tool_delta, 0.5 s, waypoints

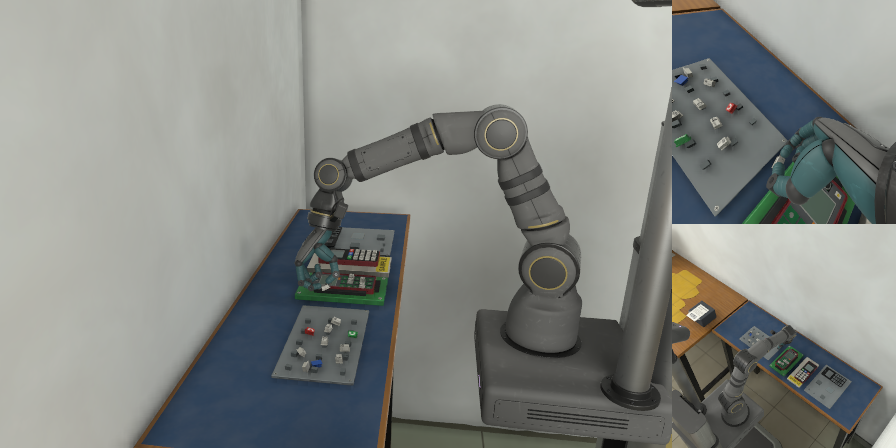R -24 497 989, 42 87 -27, -91 42 -6, 4, tips 15 26 91, 15 49 92, 6 36 58. Base. Camera 538, 0 35 94, 100 0 0

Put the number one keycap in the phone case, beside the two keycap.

R470472503454538600496t500502499i500498499m500500501
